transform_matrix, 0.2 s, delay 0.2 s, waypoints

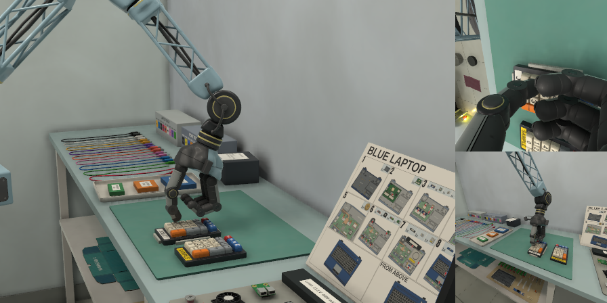R 507 -306 57, -42 11 -90, 87 -23 -43, 0, tips 0 1 177, 30 14 132, 0 15 132, -30 14 132. Camera -205 -1581 561, 54 81 -24, 83 -56 -1
matrix: 0.260 0.871 -0.417 0.507 0.966 -0.235 0.112 -0.306 0.000 -0.432 -0.902 0.057; gripper: 0.000; thumb: 0.000 0.001 0.177; index: 0.030 0.014 0.132; middle: 0.000 0.015 0.132; ring: -0.030 0.014 0.132

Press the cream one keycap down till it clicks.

matrix: 0.260 0.871 -0.416 0.508 0.965 -0.235 0.112 -0.307 0.000 -0.431 -0.903 0.066; thumb: 0.000 0.001 0.176; ring: -0.030 0.015 0.133
